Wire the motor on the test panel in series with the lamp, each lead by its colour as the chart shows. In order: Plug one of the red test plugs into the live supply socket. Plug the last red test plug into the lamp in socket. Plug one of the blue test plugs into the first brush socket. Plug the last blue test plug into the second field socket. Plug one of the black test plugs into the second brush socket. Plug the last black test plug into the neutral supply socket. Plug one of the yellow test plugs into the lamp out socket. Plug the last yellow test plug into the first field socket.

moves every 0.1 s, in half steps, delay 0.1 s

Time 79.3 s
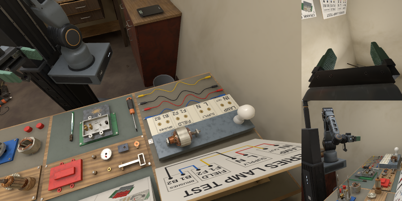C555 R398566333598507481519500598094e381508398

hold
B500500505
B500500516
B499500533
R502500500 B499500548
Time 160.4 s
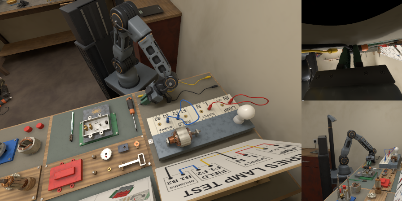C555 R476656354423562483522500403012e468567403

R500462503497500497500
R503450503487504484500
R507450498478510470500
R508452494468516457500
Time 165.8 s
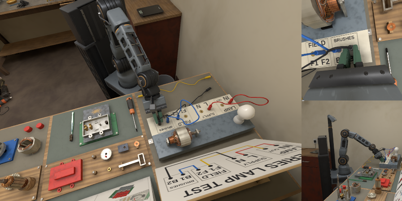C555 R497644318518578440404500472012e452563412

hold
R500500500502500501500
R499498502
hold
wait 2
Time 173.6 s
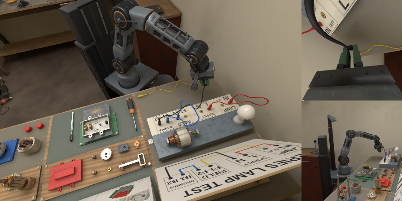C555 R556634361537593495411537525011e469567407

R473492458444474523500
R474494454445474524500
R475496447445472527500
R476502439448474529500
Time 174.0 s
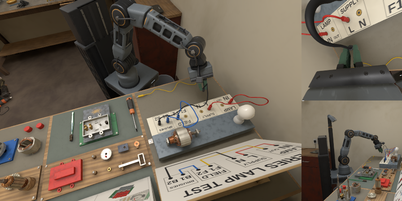C555 R551632353527591467404527496011e467565410

R477508435452476528500
R485514434467484520500
R492518438482492511500
R499520449
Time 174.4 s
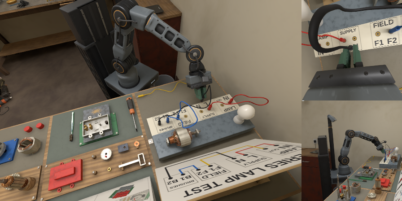C555 R547634338518579442404502473011e469566409

R502514467
R503508484
hold
hold
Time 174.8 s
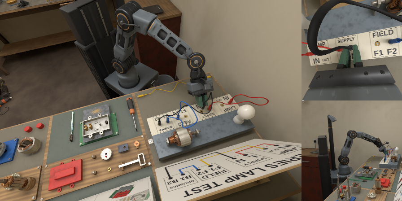C555 R547637332517579441404500472011e472568405

hold
hold
hold
hold
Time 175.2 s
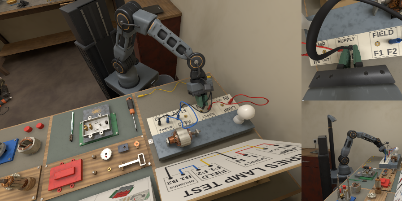C555 R547637332517579441404500472011e472568405

hold
hold
hold
hold
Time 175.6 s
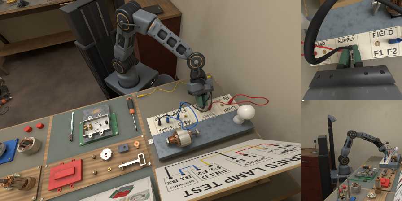C555 R547637332517579441404500472011e472568405

R500508500
R500516500
R500518500
R500514500
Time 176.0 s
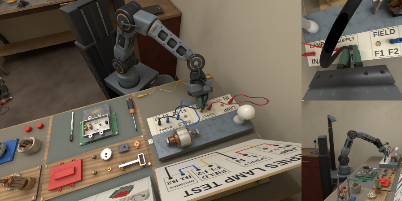C555 R547638332517579441404500472011e473568405

R500512500
R498510499
hold
hold
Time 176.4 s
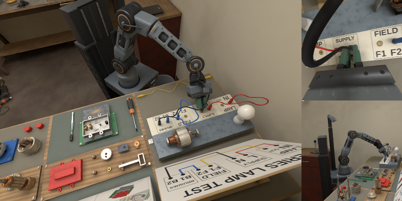C555 R547641332517579441404500472011e474569404

hold
hold
R500506500
R500510500
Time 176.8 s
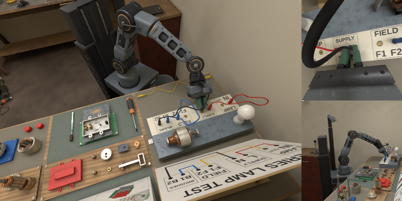C555 R547641332518579441404500472011e474569404

R500514500
R500516500
R498518499
R498520499
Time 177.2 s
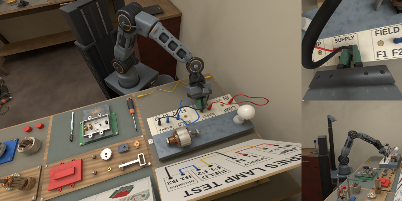C555 R547642332518578440404500472011e474569404

R498522499
R500526500
R500530500
R498532499
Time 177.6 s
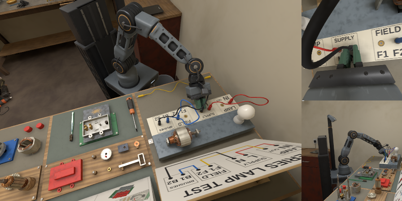C555 R547643332518577439404501472011e474569404

R497532500
R501502498502500501500
R500498500503502503500
hold
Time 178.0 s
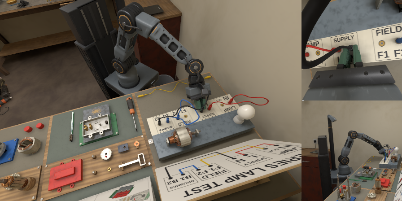C555 R547644332518577439404500472012e474569404

hold
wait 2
R499498502503500500500
hold
R497498500502500501500
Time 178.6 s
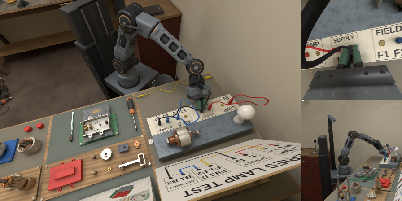C555 R547644332517578440404500472012e475569404

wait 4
R500498500500500500517
hold
hold
hold
